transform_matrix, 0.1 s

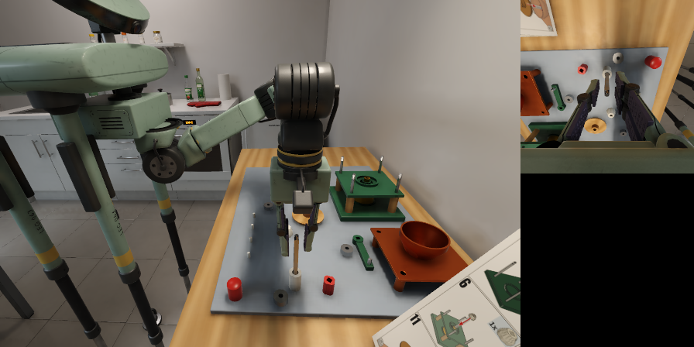R 583 -298 140, 0 0 -100, -100 2 0, 26. Base. Camera 551 -617 429, -7 89 -45, 100 6 -4
matrix: -0.023 -1.000 0.001 0.583 -1.000 0.023 0.003 -0.298 -0.003 -0.001 -1.000 0.140; gripper: 0.026
base: 0.000 0.000 0.000

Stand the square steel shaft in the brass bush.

matrix: -0.022 -1.000 0.001 0.583 -1.000 0.022 0.001 -0.298 -0.002 -0.001 -1.000 0.121
